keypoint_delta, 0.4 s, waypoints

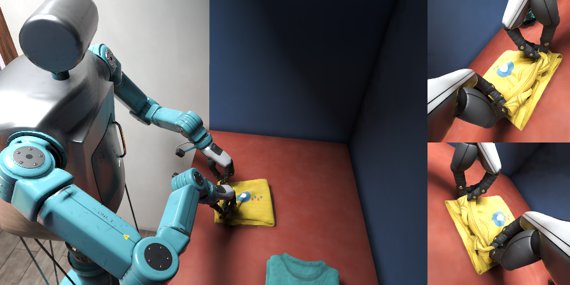R 33 840 699, 4 100 3, 88 -5 48, 0, tips 17 46 122, 23 57 126, 5 52 124. L 32 840 840, 5 100 -2, -94 6 34, 0, tips 17 -46 121, 22 -58 126, 3 -51 122. Base. Camera 886, 1 63 78, 100 -1 0

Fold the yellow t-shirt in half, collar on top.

R486515499500499499500499499t503530483i496472486m500489494 L487514501500499500500499500t503472484i497527487m501506496
